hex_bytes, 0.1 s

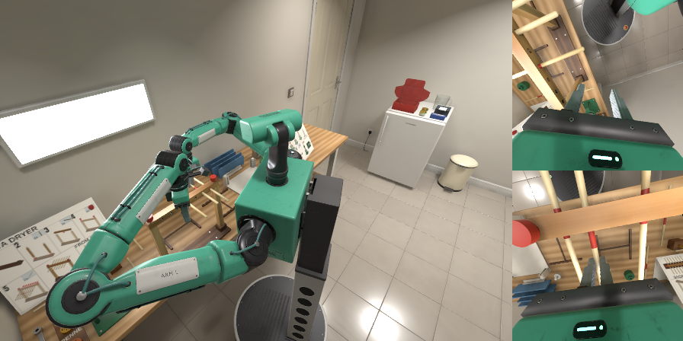R -319 681 838, -1 100 0, -66 0 -75, 9. L -256 594 573, 1 100 -1, 32 -1 -95, 50. Base. Camera 1865, -1 59 81, 100 2 0

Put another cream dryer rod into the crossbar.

84C8007FB800800800ED88008008008008008008B9800800800
